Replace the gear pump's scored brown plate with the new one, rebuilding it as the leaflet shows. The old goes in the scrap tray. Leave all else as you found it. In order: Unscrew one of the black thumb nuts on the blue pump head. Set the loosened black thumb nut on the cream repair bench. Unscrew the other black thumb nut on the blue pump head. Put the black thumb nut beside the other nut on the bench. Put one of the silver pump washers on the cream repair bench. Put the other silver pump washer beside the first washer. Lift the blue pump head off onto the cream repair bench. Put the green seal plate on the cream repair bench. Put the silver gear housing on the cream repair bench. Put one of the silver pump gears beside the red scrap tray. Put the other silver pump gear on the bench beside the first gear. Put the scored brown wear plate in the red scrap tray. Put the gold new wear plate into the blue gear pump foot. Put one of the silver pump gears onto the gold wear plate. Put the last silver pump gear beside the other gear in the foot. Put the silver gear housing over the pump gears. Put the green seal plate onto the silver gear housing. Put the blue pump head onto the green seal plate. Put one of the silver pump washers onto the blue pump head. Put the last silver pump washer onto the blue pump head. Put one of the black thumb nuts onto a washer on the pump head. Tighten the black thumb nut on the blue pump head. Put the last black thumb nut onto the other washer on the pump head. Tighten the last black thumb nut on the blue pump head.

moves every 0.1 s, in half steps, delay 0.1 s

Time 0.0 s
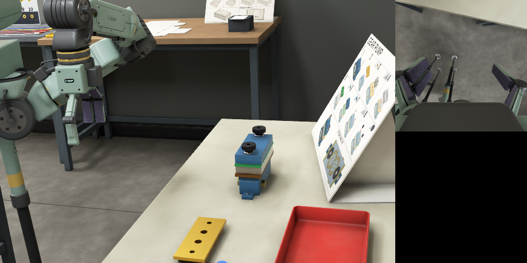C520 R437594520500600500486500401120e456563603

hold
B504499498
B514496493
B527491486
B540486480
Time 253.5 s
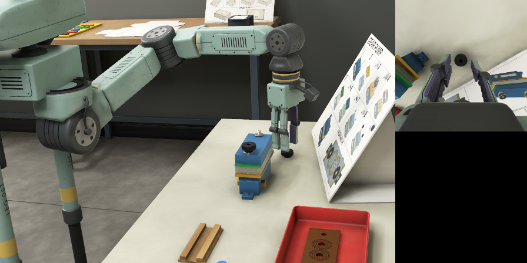C520 R547628575500600500570500572042e473575625

R498526499
R498516499
hold
hold
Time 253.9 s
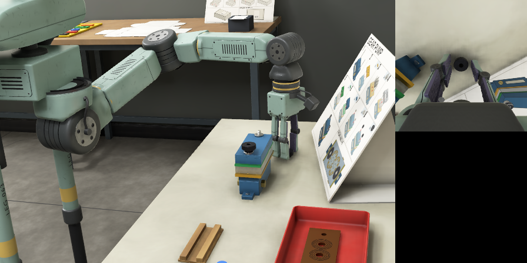C520 R547632575500600500570500572042e473577626

R500500500500500500481
hold
hold
hold
hold
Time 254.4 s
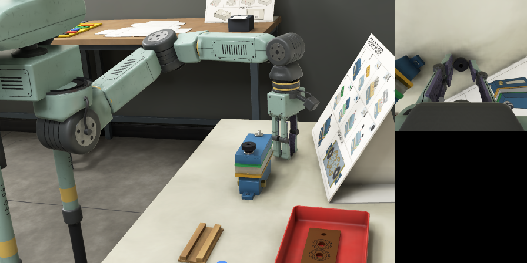C520 R547632575500600500570500572029e473577626

hold
hold
R500500500500500500492
hold
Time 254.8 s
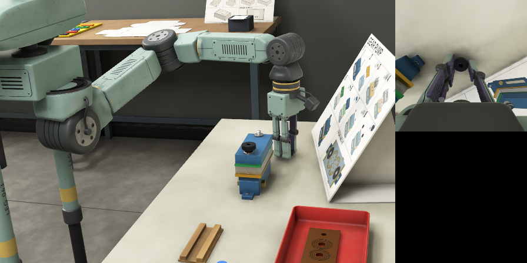C520 R547632575500600500570500572028e473577626

hold
hold
hold
R500478500
R500454500
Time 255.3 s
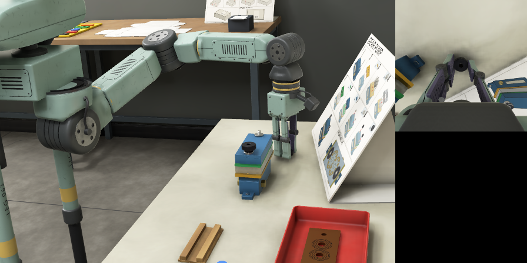C520 R547632575500600500570500572028e473577626

R500428500
R500414500500498500500
R500412500500480500500
R498428499500458500500
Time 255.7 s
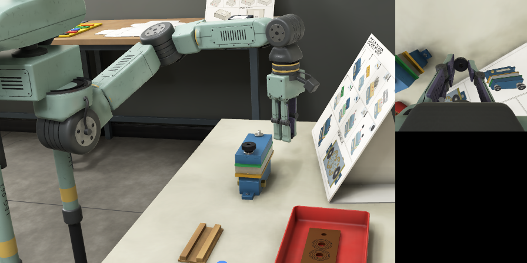C520 R547618575500600500569500572028e472571624

R496438495500434500500e496466482
R491446488500418500500e501478486
R483452480500408500500e500480487
R476458472499406502500e500486490
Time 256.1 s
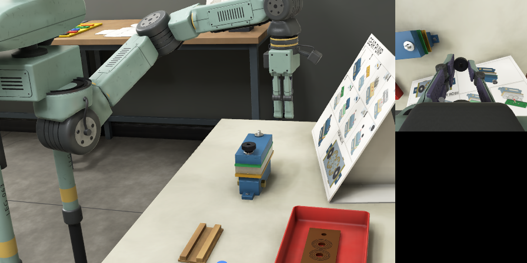C520 R546603573501600500525500597028e471563620

R471468466499404502500e498488493
R469480462499406502500e498490496
R465490459499406502500e501498498
R464494458500404500500e503502500
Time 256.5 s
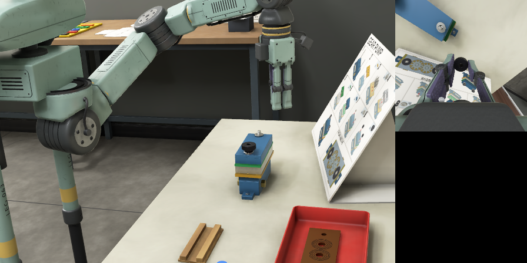C520 R540597566500600500458500591028e471561619

R462500457499404502500e503504500
R464502458499406502500e506504499
R465508459499406502500e504502498
R470518463499408502500e503502500
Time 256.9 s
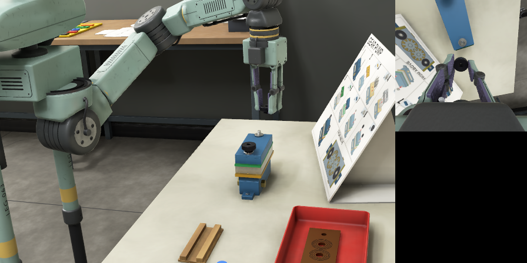C520 R532597557501600500410501543028e471561619

R479530474499422502500e505512504
R490534487499440502500e502512507
R497524498500466500500
R499508502500488500500
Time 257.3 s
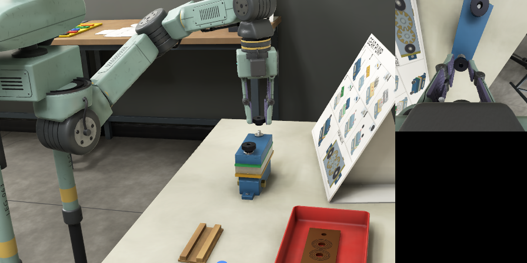C520 R528603552500600500400500494028e471563620

hold
hold
R501500498500498500500
R501502498500490500500
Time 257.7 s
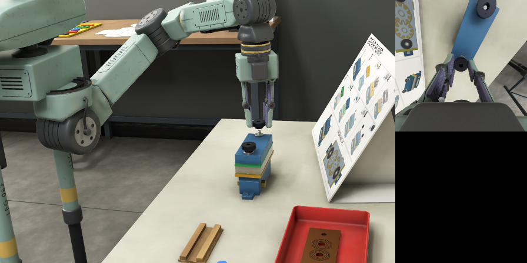C520 R528604553500600500400500492028e471563620

R500504500500484500500
R499508502500488500500
R500510500
R500510500
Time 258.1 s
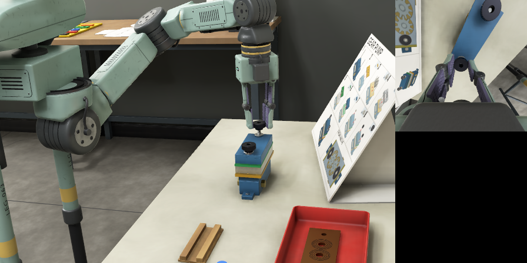C520 R528605553500600500401500484028e471562620

R500510500
hold
R500500500
hold
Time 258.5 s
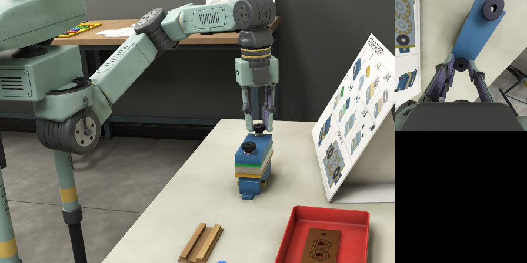C520 R528606553500600500401500484028e471562620

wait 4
R500500500500546500500
R501502498500592500500
R501502498500612500500
R501502498500612500500
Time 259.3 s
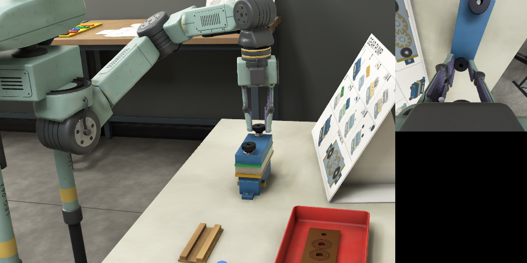C520 R528606553500600500401500516028e473566621

R500502500500616500500
R500502500498614499500e509518502
R500502500500614500500e504510501
R500502500500616500500e500502500
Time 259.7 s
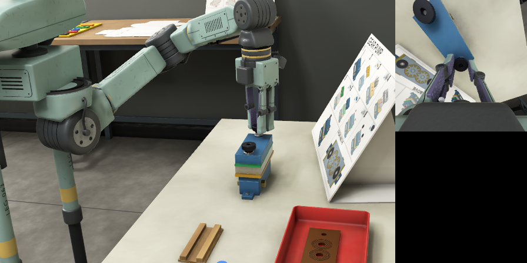C520 R528606553500600500444500583028e476573621

R500502500500612500500e497496500
R500502500500612500500e499498502
R500502500500614500500e499500502
R500502500500616500500e502506501
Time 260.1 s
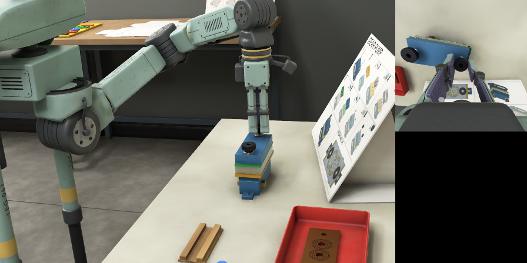C520 R528606553500600500533500594028e477573621

R500502500500614500500e500502500
R500502500500614500500e502504501
R500502500500614500500e499500502
R499502502500616500500e500502500
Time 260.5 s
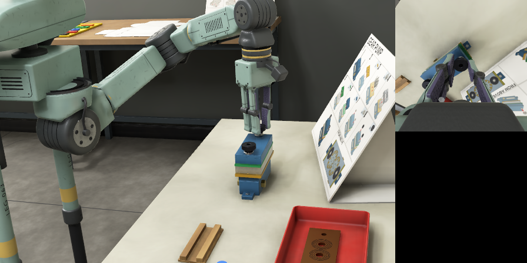C520 R528606552500600500587500549028e477573621

R499502502500614500500e494494501
R499502502500616500500e502504501
R499502502501614498500e499498502
R499502502501614498500e502506501
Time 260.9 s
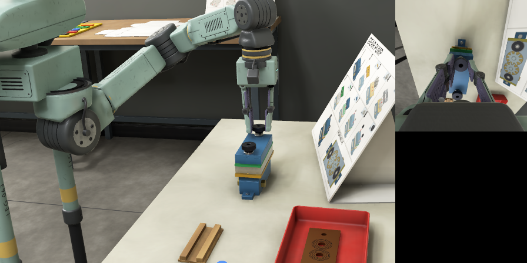C520 R528606552500600500591500459028e477573621

R499502502500614500500e497498500
R500502503500614500500e502506501
R500502503500614500500e499500502
R502502501500616500500e499500502
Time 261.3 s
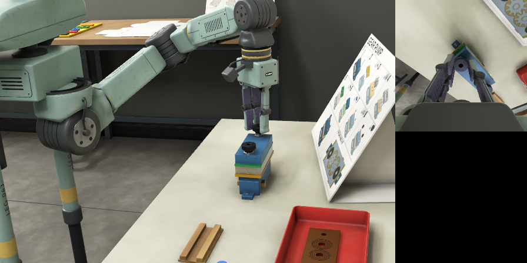C520 R528606552500600500532500405028e477573621

R502502501500614500500e496496502
R502502501500606500500
R502502501500568500500e504510501
hold
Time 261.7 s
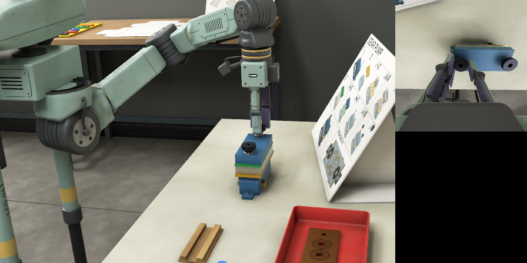C520 R528606552499600500456500410028e477574621

hold
hold
R502502501498500499510
R502500501498500499508
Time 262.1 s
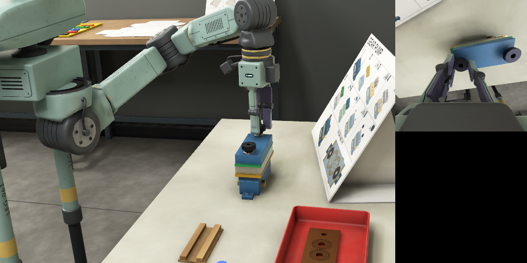C520 R528606552500600500452500412028e477574621

hold
hold
R500500500500474500500
R500500500502430501500
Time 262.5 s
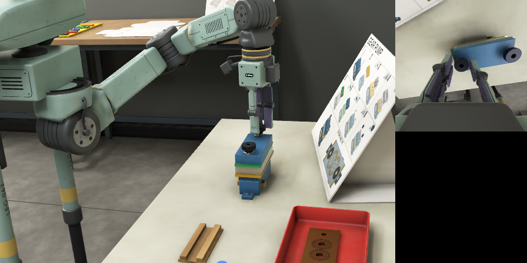C520 R528606553500600499453499412036e477574622

R500500500502398501500
R500498500500388500500
R500500500500386500500
R500500500500386500500e487478498
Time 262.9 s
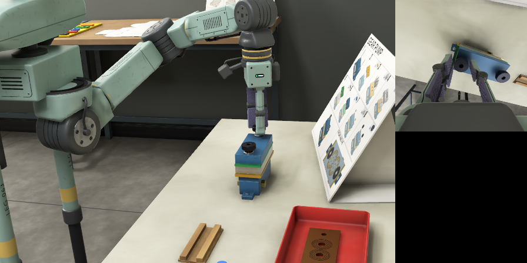C520 R528606553500600500512500401036e474568621

R500500500500386500500e494494501
R500500500498386499500e499500502
R500500500500386500500e502504501
R500500500500384500500e497496500
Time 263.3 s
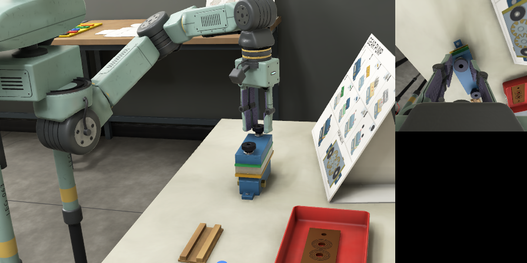C520 R528606553500600500581500442036e472565621

R500500500500386500500e500500500
R500498500500388500500e497496500
R500500500500386500500e500502500
R500500500500386500500e500502500
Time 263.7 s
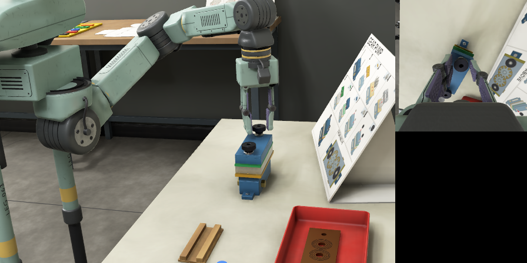C520 R528606553500600500595500531036e472564620

R500500500500386500500e499502502
R500500500500386500500e502504501
R500500500500384500500e499498502
R500500500500386500500e502504501
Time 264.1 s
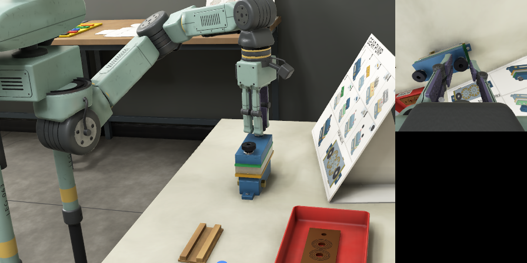C520 R528606553500600500551500586036e472565620

R500500500500384500500e502502501
R500500500500384500500e500502500
R500500500500386500500e496494499
R500500500500386500500e496494499
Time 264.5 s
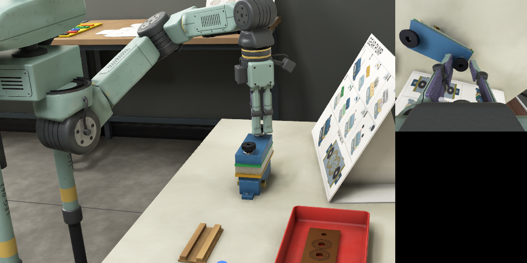C520 R528606553500600500462500593036e472565620

R500500500500384500500e502502501
R500500500499386502500e499500502
R500500500497384500500e502504501
R500500500500384500500e493490500
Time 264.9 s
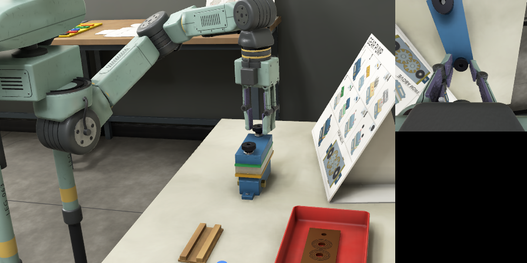C520 R528606553500600500410500544036e472564620

R500500500500410500500
R500500500500454500500
hold
hold
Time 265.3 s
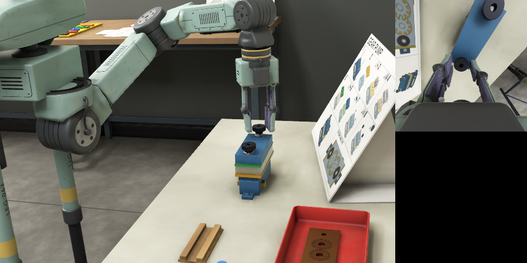C520 R528606553500600500401500484036e470562620

R500500500500502500487
hold
hold
hold
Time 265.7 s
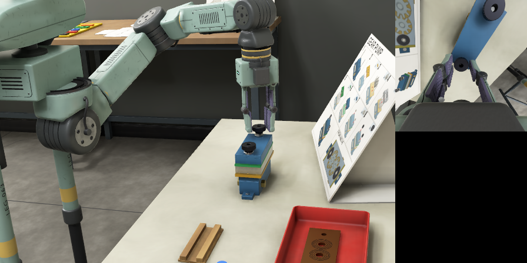C520 R528606553500600500401500484032e470562620

hold
hold
hold
R500500500500500500492
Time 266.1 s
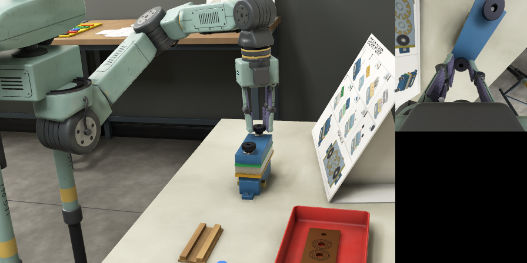C520 R528606553500600500401500484028e470562620

R500500500500524500500
R500500500500568500500
R500500500500602500500
R500500500500614500500
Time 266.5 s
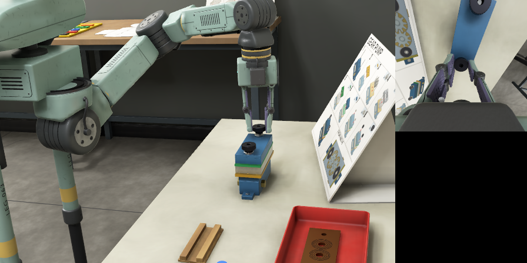C520 R528606553500600500401500515028e471564621

R500500500500614500500
R500500500500614500500
R500500500500616500500e510518500
R500500500500614500500e500500500
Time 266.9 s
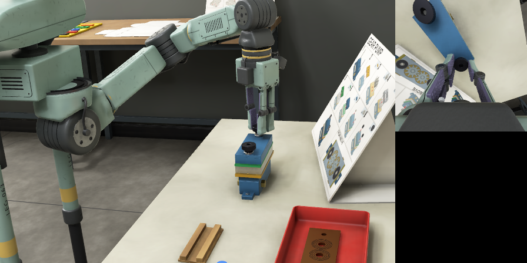C520 R528606553500600500445500583028e476573621

R500500500500612500500e499500502
R500500500500616500500e496494502
R500500500498616499500e499502502
R500500500498616499500e496498502
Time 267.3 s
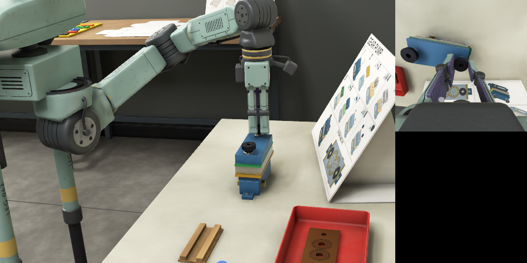C520 R528606553500600500533500594028e477573621

R500500500500614500500e502506501
R500500500500614500500e499500502
R500500500500616500500e502506501
R499500502500614500500e500500500
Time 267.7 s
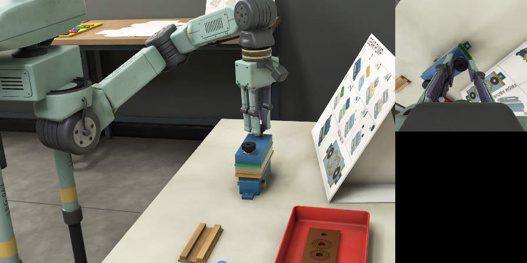C520 R528607552500600500592500540028e477573621

R499500502500616500500e500500500
R499500502501616498500e494492501
R500500500501614498500e500500500
R500500500500614500500e499500502
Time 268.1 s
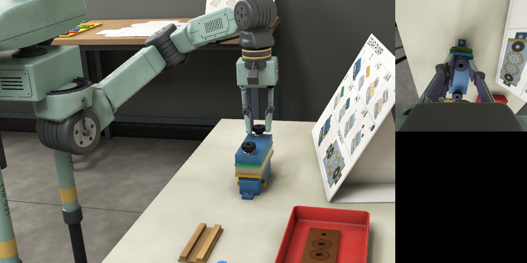C520 R528607552500600500595500468028e477573621

R500500500500612500500e502506501
R500500503500614500500e496498502
R502500501500614500500e502506501
R502500501500614497500e499498502
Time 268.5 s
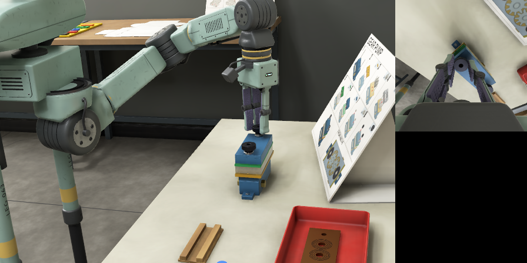C520 R528607552499600500541500409028e477573621

R502500501498614499500e502506501
R502500501500612500500e496496502
R502500501500588500500
R502500501498546499500
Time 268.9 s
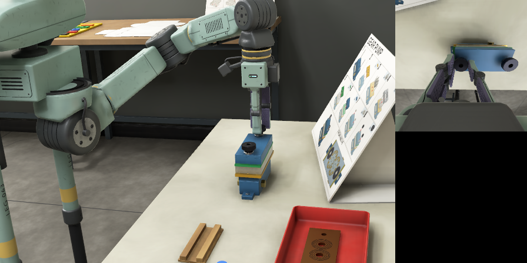C520 R528607552499600500457500409028e477574621

hold
hold
R502500501500500500510
R502500501500500500508
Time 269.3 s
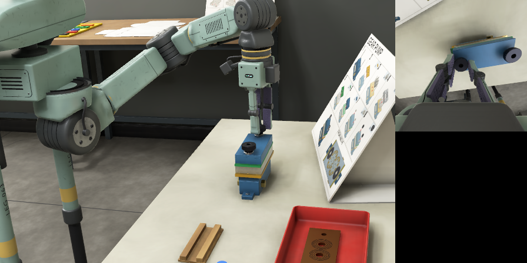C520 R528607553500600500452500412028e477574621

hold
hold
R498500499500492500500
R498500499500454500500
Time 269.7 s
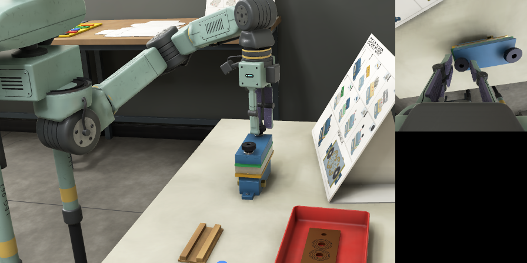C520 R528607553500600500452500412036e477574621

R500500500500412500500e478460499
R500500500500390500500
R500500500500384500500
R500500500500386500500e487480498
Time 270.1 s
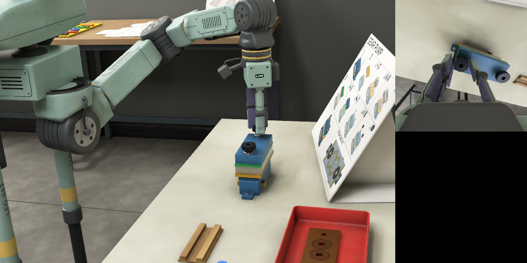C520 R528607552500600500523500403036e473566621

R500500500500386500500e493492500
R500500500500388500500e499502502
R500498500500386500500e502504501
R500500500500384500500e499500502
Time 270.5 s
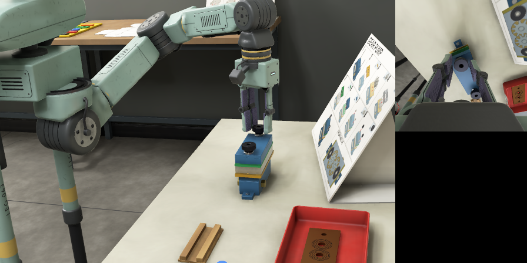C520 R528607553500600500587500450036e472565621

R502500501500384500500e497496500
R500500500500386500500e494494501
R500500500500386500500e500504503
R500500500500386500500e499500502
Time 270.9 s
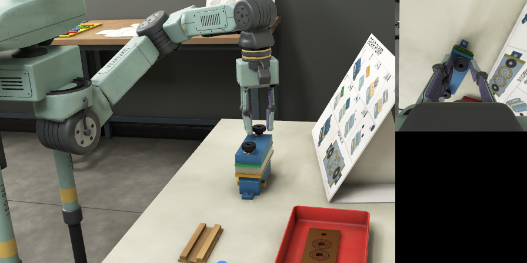C520 R528607553500600500598500520036e472564620

R500500500500384500500e502502501
R500500500500384500500e502504501
R500500500500384500500e499500502
R500500500500388500500e502504501
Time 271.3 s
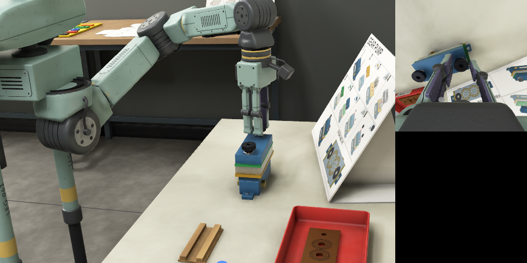C520 R528607553500600500551500586036e472565621

R500500500500386500500e500500500
R500500500500384500500e502504501
R500500500500386500500e496494499
R500500500500386500500e497496500
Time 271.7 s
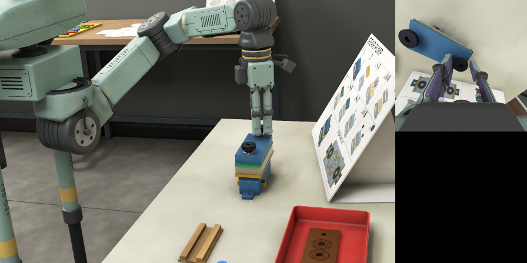C520 R528607553500600500471500596036e472565621

R500500500500386500500e500500500
R500500500500384500500e500500500
R500500500500384500500e502504501
R500500500500386500500e496492499
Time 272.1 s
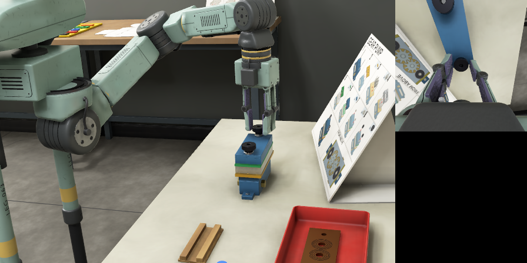C520 R528607553500600500406500534036e472564621

R500500500499392502500
R500500500500432500500
R500498500500474500500
R500500500
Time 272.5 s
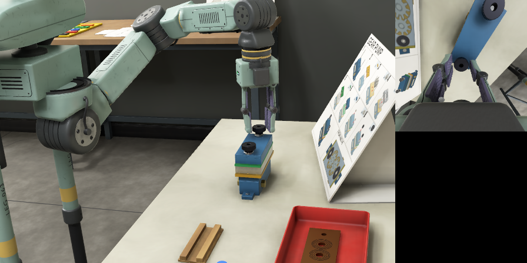C520 R528607553500600500401500484036e470561620

R500500500500500500487
hold
hold
hold
